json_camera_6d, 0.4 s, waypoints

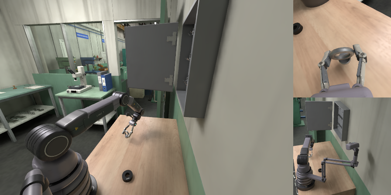R -149 268 820, -47 78 -40, -80 -20 56, 49. Camera 607, 0 -94 -35
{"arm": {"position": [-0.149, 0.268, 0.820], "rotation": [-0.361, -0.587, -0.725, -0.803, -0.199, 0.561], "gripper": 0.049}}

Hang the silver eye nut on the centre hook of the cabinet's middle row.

{"arm": {"position": [-0.147, 0.237, 0.725], "rotation": [-0.138, -0.539, -0.831, -0.982, -0.034, 0.185], "gripper": 0.040}}
